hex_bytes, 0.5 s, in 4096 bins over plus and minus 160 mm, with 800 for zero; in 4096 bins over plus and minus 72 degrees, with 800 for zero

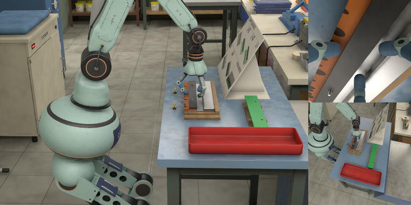R 153 724 1790, -1 100 0, 100 1 -6, 56, tips 0 -36 137, 32 18 138, -31 18 137. Base. Camera 758, -1 39 92, 100 2 0

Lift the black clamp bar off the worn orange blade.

8007FC837800800800B678008567DA78A7C37C18767B07C6800800800
